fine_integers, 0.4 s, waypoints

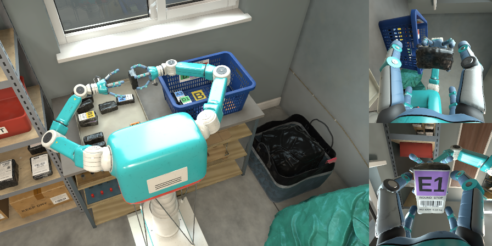R 499 -38 318, 1 100 -4, -74 4 67, 97, tips 0 -53 124, 57 0 124, 0 57 123, -53 0 123. L 499 48 304, 0 -100 -6, 70 -4 71, 126, tips 0 73 123, 74 0 123, 0 -72 124, -72 0 124. Base. Camera -848 212 1447, 62 -25 -75, -37 -93 0
49873,-3799,31800,-7706,17728,16930,9719,0,-5326,12418,5737,0,12355,0,5734,12340,-5254,0,12311,49919,4803,30386,15414,6307,-5964,12610,0,7269,12315,7372,0,12318,0,-7168,12361,-7206,0,12371,0,0,0

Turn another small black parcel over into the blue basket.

50250,-3446,27184,-12654,18229,11817,8230,0,-4410,12428,3442,0,12321,-100,3334,12340,-3000,0,12115,54787,9283,24523,20426,8579,-4014,12607,0,7298,12300,7276,0,12316,0,-7190,12379,-7251,0,12384,0,2,0
